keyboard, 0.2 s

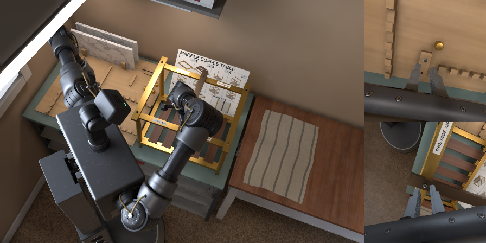R 78 1437 798, 0 100 0, -22 0 97, 20. L -378 1756 1040, 0 100 0, 94 0 -35, 21. Base. Camera 1849, 5 87 49, 100 -5 0

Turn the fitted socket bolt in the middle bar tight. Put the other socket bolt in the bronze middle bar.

-
